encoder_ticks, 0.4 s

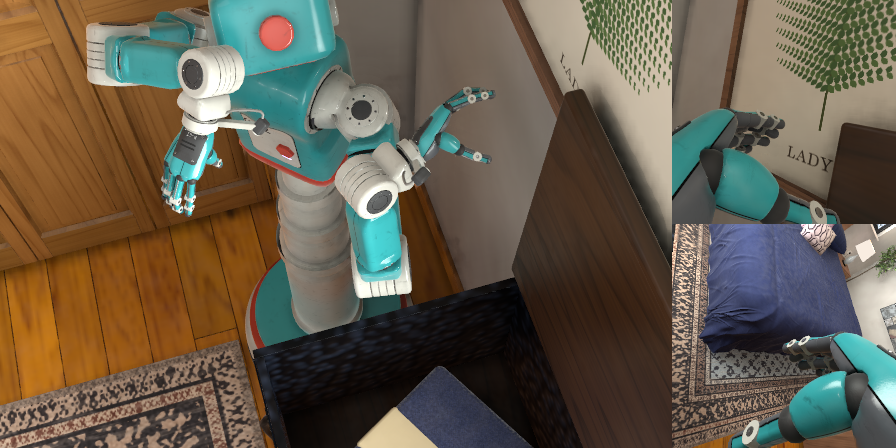R joints 139 2 -73 75 -87 109 -106, 296 53 1216, 0 0 -100, 100 0 0, 63, tips 10 -8 81, 14 69 82, 3 70 83, -8 70 80, -19 69 68. L joints 75 32 7 117 -119 -81 50, 93 347 1286, -50 85 -18, 80 37 -47, 63, tips 10 8 81, 14 -70 82, 3 -70 83, -8 -70 80, -19 -69 68. Torso joints 349. Camera 753 569 2335, -39 -27 -88, -49 87 -5
3632,2073,1218,2904,1056,3283,848,63,10,-8,81,14,69,82,3,70,83,-8,70,80,-19,69,68,2900,2414,2123,3383,696,1131,2612,63,10,8,81,14,-70,82,3,-70,83,-8,-70,80,-19,-69,68,349

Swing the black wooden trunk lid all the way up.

3633,2071,1219,2903,1056,3283,848,63,10,-8,81,14,69,82,3,70,83,-8,70,80,-19,69,68,2903,2396,2093,3370,665,1109,2613,63,11,7,81,14,-69,82,3,-70,83,-8,-70,80,-18,-68,68,349
